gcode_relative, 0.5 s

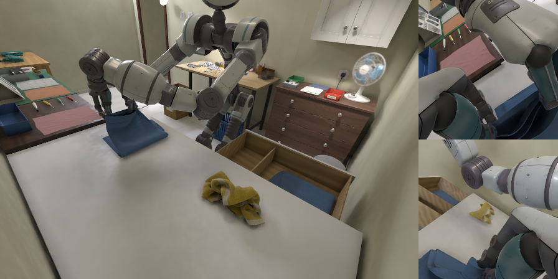R 650 -104 326, -1 32 -95, 0 95 32, 0, tips 18 43 152, 31 59 154, 5 62 155. L 774 -104 329, 0 17 -99, 0 99 17, 0, tips 22 -50 153, 29 -69 154, 6 -65 153. Base. Camera 1080 752 736, -65 -52 -55, -65 76 5

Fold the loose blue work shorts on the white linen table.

T1 G91 G1 X0.0 Y-48.8 Z-32.3 A3.6 B0.0 C-0.3 S0.0
T2 G91 G1 X0.0 Y-48.8 Z-31.7 A2.0 B-0.1 C0.0 S0.0
